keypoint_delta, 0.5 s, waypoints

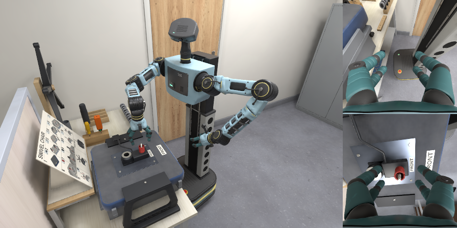R -181 664 824, -1 100 1, 94 1 35, 71, tips 18 -44 131, 19 44 131, -19 43 131, -19 -43 131. L 146 765 934, -45 60 66, 82 0 57, 59, tips 19 38 131, 19 -37 131, -19 -37 131, -19 37 131. Base. Camera 1635, -1 52 85, 100 2 0

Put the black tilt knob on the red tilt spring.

R376506720572463371564464408t500500500i500501500m500501500r500499500 L499500501505499502497500497t500500500i500499500m500500500r500500500 B500500500
